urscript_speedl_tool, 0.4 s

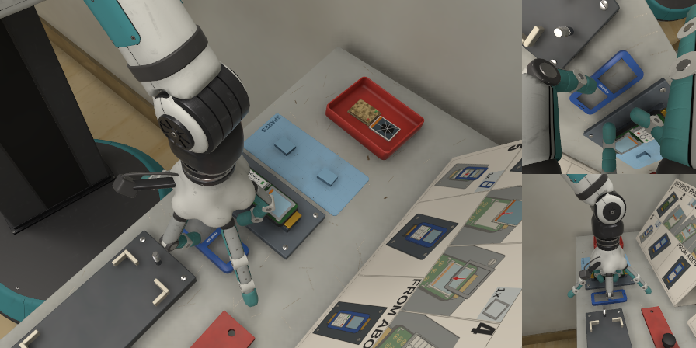R -47 620 301, 0 100 1, 74 0 67, 56, tips 0 -36 137, 109 -35 132, 21 29 137, -21 29 137, -113 -37 129. Camera 658, 2 85 52, 100 -2 0

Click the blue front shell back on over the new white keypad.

speedl(in_tool([-0.003, -0.009, 0.031, 0.00, -0.01, -0.19]), a=5)
rq_move(165)
set_thumb([0.000, 0.000, 0.000])
set_index([0.000, 0.000, 0.000])
set_middle([0.000, 0.000, 0.000])
set_ring([0.000, 0.000, 0.000])
set_little([0.000, 0.000, 0.000])
